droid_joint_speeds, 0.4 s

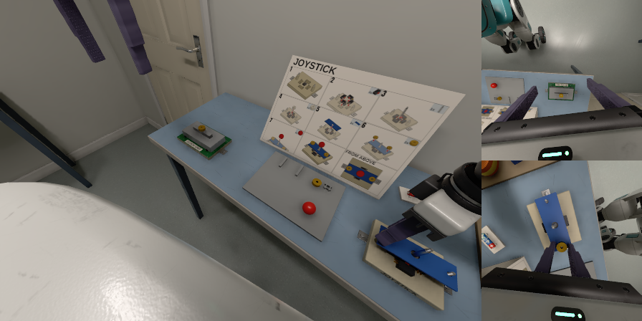R joints 103 51 -101 118 97 -85 14, 395 -203 65, 0 0 -100, -79 61 0, 33. L joints 1 135 13 92 136 -99 11, 355 415 330, 0 0 -100, 0 100 0, 128. Torso joints 328. Base. Camera 140 36 445, 59 30 -75, 45 -89 0

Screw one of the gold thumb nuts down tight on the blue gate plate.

[-0.06, 0.00, 0.07, -0.01, -0.02, -0.04, -2.10, 0.74, 0.00, 0.00, 0.00, 0.00, 0.00, 0.00, 0.00, 0.00, 0.001, 0.000, 0.000, 0.000]
